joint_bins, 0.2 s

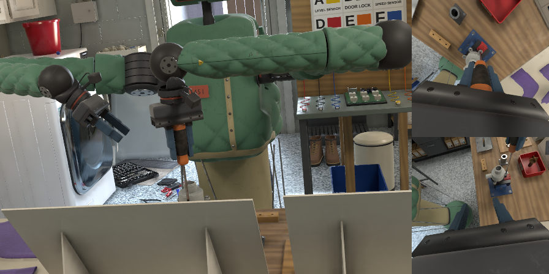R joints 118 72 -111 133 -53 51 139, 553 -190 243, 0 71 -71, 100 0 0, 55. L joints 100 30 -89 110 100 -92 107, 682 -10 219, 0 0 -100, 46 -89 0, 29. Torso joints 630. Camera 1869 259 584, -95 -17 -27, -14 98 -12

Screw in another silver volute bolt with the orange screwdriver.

128 128 128 128 128 128 128 128 132 128 123 128 131 132 210 0 128
